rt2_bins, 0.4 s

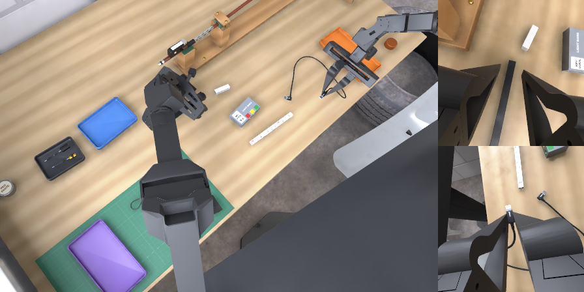R 393 -117 76, -13 55 -82, 97 23 -1, 8. L 572 175 31, 11 -57 -82, -98 -18 -1, 32. Camera 189 426 841, 26 -26 -93, -53 -84 9

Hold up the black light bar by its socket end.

0 128 128 128 128 128 128 255 128 127 112 129 128 128 132
